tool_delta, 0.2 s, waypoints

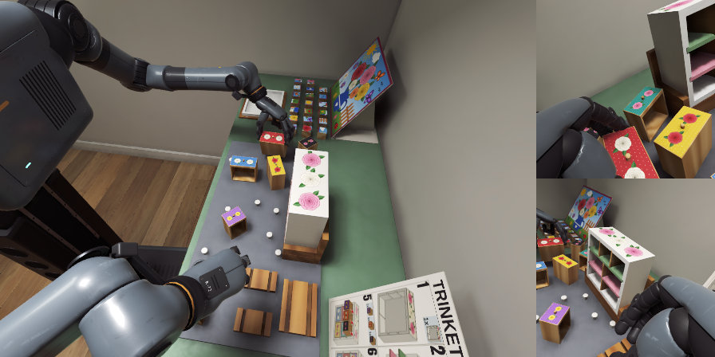R -84 479 182, -19 91 37, 89 0 45, 19, tips 17 29 123, 25 65 125, 6 65 125, -13 40 67. L 28 596 671, -1 95 -31, -97 7 25, 80, tips 16 0 124, 28 -97 125, 6 -96 124, -13 -42 57. Base. Camera 719, 1 77 64, 100 -2 0

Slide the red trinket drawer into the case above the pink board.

R500500500500500500499t500500500i500499500m500500500r500500500 L502514486506475511485t501478500i499509501m500514499r500501501 B500500500
